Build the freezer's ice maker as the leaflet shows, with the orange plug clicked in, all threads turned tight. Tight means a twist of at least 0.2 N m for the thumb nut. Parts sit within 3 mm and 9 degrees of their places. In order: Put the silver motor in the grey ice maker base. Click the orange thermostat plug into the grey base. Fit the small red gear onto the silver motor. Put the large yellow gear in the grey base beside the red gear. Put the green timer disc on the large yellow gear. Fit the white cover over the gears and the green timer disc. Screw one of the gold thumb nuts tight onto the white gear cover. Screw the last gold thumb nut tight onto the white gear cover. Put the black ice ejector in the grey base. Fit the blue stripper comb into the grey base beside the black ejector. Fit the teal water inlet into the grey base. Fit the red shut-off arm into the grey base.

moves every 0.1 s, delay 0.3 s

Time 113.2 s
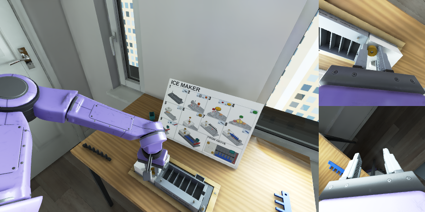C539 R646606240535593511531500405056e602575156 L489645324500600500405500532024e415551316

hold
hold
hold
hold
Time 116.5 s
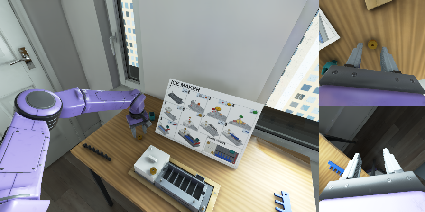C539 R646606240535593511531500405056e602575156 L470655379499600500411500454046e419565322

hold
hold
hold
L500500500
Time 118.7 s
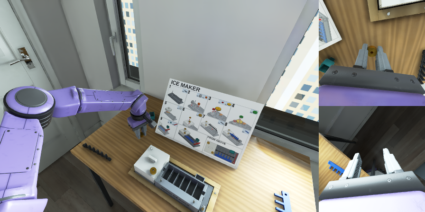C539 R646606240535593511531500405056e602575157 L474647371500600502427501432023e415558320

L523478460499461500500
L519490468499468500500
L513503477499477500500
L507510488
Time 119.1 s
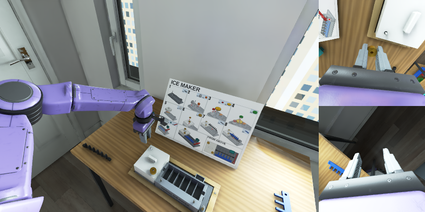C539 R647606240535593511531500405056e602575156 L482639358500600502462502408023e414553317

hold
hold
L500500499
hold
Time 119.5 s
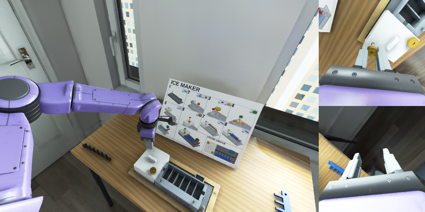C539 R646606240535593511531500405056e602575156 L486639351500600501486501401023e415553317

hold
L499505500500499500500
L499510500
L499515500
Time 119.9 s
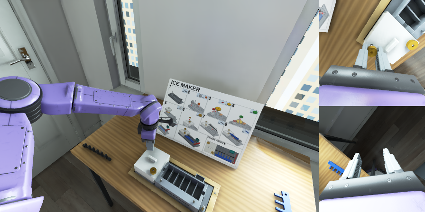C539 R646606240535593511531500405056e602575156 L486639350500600501486501401023e415553318

L500515499
L500511500
hold
hold
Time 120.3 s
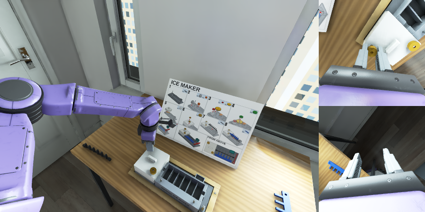C539 R646606240535593511531500405056e602575156 L486643350500600501487501401023e416554318

hold
hold
L500502499500522500500
L500502500500545500500
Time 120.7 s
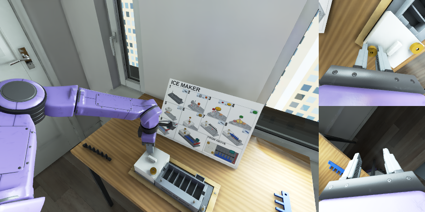C539 R646606240535593511531500405056e602575157 L486644351500600501487501401023e416555319

L500502500500565501500
L500502500500573501500
L500502499500575501500
L500502499500575501500
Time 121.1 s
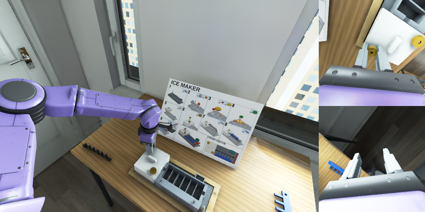C539 R647606240535593511531500405056e602575156 L486644350500600501454501411023e416555319

L500502499500575501500
L500502499499576501500
L500502499499576501500
L500502499499572501500
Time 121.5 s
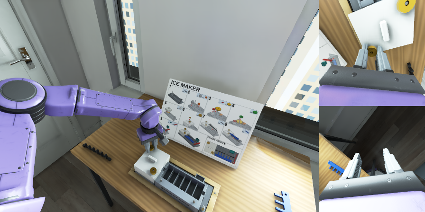C539 R647606240535593511531500405056e602575156 L486644350500600501404500472023e416554318

L500502500500553500500
L500502500500531500500
hold
hold
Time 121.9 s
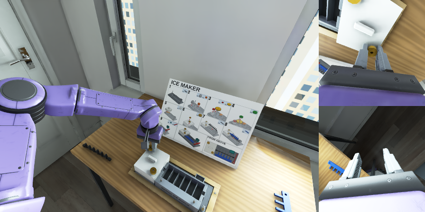C539 R647606240536593511531500405056e602575156 L486644350500600501412500547023e417554318

hold
hold
L500502500499477500510
L500502500499454500508
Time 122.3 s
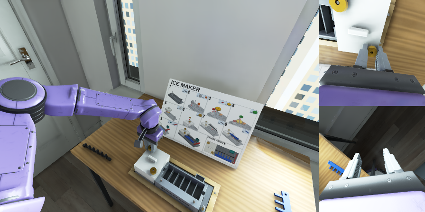C539 R646606240535593511531500405056e602575157 L486644351500600501417500556023e416554318

L500501500500433500500
L500499500500426500500
L500499499500424500500
L500499500500424500500
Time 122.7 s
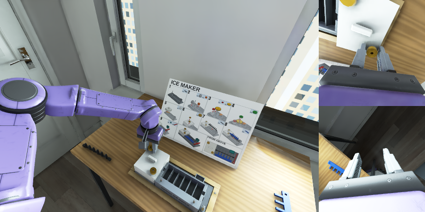C539 R646606240535593511531500405056e602575156 L486645350500600500403500523031e417554318

L500499500500424500500
L499500500500423500500
L499500500500423499500
L499500500500423499500
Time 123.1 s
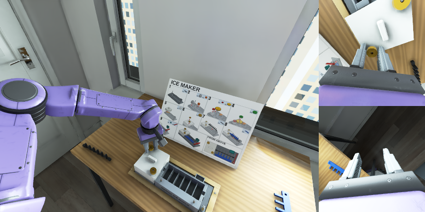C539 R646606240535593511531500405056e602575156 L486644350500600500417500444031e417555319

L500499500500424499500
L500499500500424500500
L501499500500424500500
L500500500500423500500
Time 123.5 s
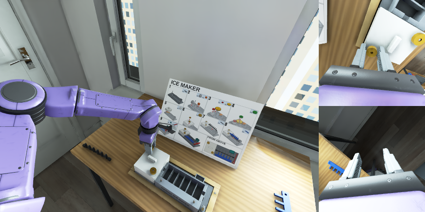C539 R646606240535593511531500405056e602575156 L486644350500600500487500401031e416556319

L500500500500423500500
L500500500500423500500
L500499500500424500500
L500499500500424500500
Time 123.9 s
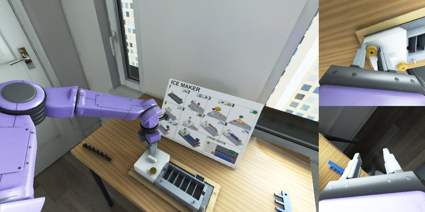C539 R646606240535593511531500405056e602575156 L486644350500600500565500424031e415556319

L500499500500424500500
L500500500500423500500
L500500500500423500500
L500500500500423500500
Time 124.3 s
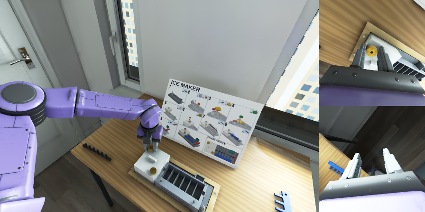C539 R646606240535593511531500405056e602575156 L486644350500600500600500496031e415557319

L500500500500424500500
L500499500500424500500
L500500500500424500500
L500500500500427500500
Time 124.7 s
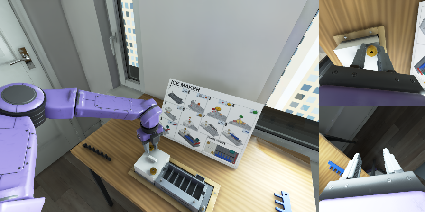C539 R646606240535593511531500405056e602575156 L486644350500600500569500572031e414558319

L500500499500446500500
hold
hold
L499500500500497500469
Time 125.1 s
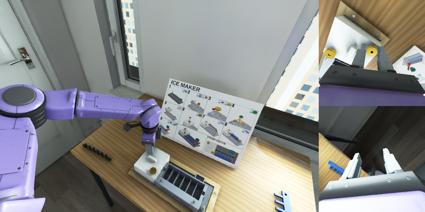C539 R646606240535593511531500405056e602575156 L486644350500600500498500600031e414559319

hold
hold
hold
L499500500500504500500
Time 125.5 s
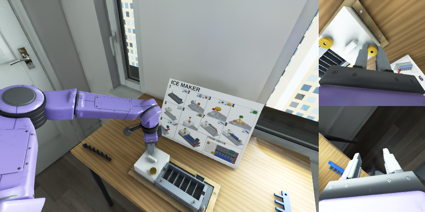C539 R646606240535593511531500405056e602575156 L486644350500600500488500599023e414559319

L499500500500523500500
L499500500500546500500
L499500500500565500500
L499500500500574500500
L499500500500576500500
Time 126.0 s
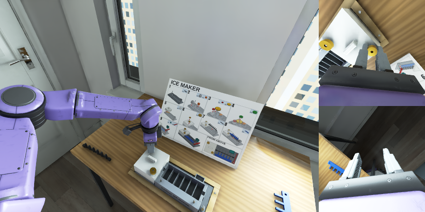C539 R646606240535593511531500405056e602575156 L486644350500600500506500600023e414559319

L499500500500577500500
L500500500500577500500
L500500500500578500500
L500500500501577500500
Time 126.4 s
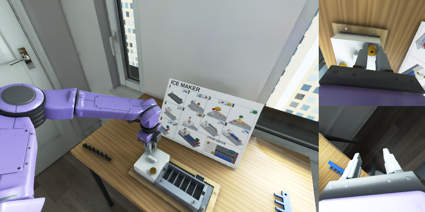C539 R646606240535593511531500405056e602575156 L486644350500600500576500565023e414558319

L500500500501577500500
L500500501501577500500
L500500501500577500500
L500500500500577500500
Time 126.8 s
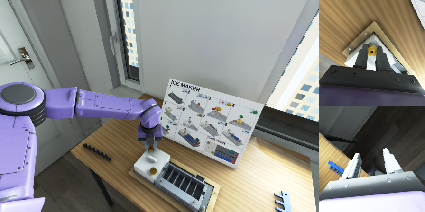C539 R646606240535593511531500405056e602575156 L486644350500600500599500487023e415557319

L500500500500576500500
L500500500501576500500
L500500500501576500500
L500500500500577500500
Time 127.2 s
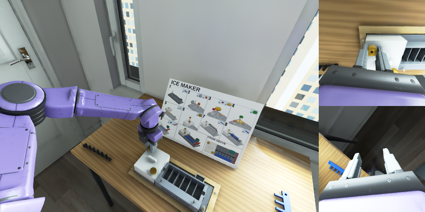C539 R646606240535593511531500405056e602575156 L486644350500600500557500418023e415556319

L501500500500577500500
L501500500500577500500
L501500500501577500500
L501500500501577500500
